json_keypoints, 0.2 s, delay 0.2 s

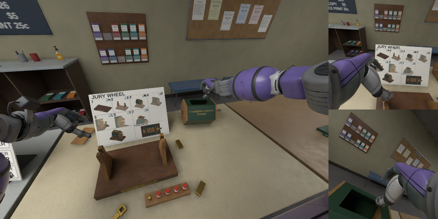R 730 -429 1029, 49 -8 -87, 84 -21 50, 50, tips 15 14 124, 23 79 126, 6 79 125, -10 40 66. L 512 171 1073, 19 -55 -81, -95 -31 -1, 47, tips 15 -4 124, 15 -89 125, 6 -43 74, -10 -40 66. Base. Head -15 35. Camera 165 -22 1348, 79 -21 -57, -25 -97 0
{"right": {"points": [670.9, -419.9, 1132.7, 701.1, -422.2, 1011.5, 759.5, -436.8, 1046.2], "thumb": [14.6, 14.4, 124.2], "index": [23.3, 78.7, 125.6], "middle": [6.1, 79.2, 125.4], "ring": [-10.2, 40.2, 66.0]}, "left": {"points": [488.3, 237.9, 1169.9, 479.5, 161.0, 1072.2, 543.5, 181.8, 1073.3], "thumb": [15.5, -3.8, 124.3], "index": [14.8, -88.7, 125.1], "middle": [6.3, -43.5, 74.4], "ring": [-10.1, -40.0, 65.8]}, "base": [0.0, 0.0, 0.000], "head": [-0.255, 0.612]}

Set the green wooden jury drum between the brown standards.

{"right": {"points": [697.8, -405.0, 1109.9, 726.9, -410.0, 988.5, 786.4, -420.9, 1023.2], "thumb": [14.8, 14.3, 124.2], "index": [23.3, 78.8, 125.6], "middle": [6.1, 79.1, 125.3], "ring": [-10.2, 40.2, 66.1]}, "left": {"points": [488.3, 238.0, 1169.8, 479.6, 161.0, 1072.3, 543.2, 181.6, 1073.3], "thumb": [15.4, -3.9, 124.3], "index": [14.8, -88.9, 125.1], "middle": [6.3, -44.0, 74.3], "ring": [-10.1, -39.9, 65.8]}}
